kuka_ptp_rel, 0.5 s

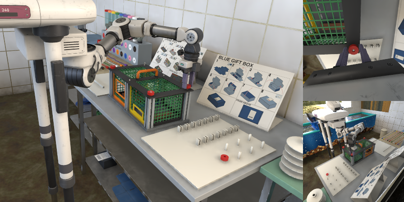R joints -38 111 84 103 68 90 -165, 701 -135 990, 0 0 -100, 99 15 0, 34. Torso joints 583. Base. Camera -86 -980 1405, 52 75 -41, 83 -55 6

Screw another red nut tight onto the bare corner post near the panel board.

PTP_REL {A1 -0.02, A2 -0.05, A3 -0.08, A4 -0.01, A5 -0.01, A6 0.09, A7 0.39}
GRIP(18.6)
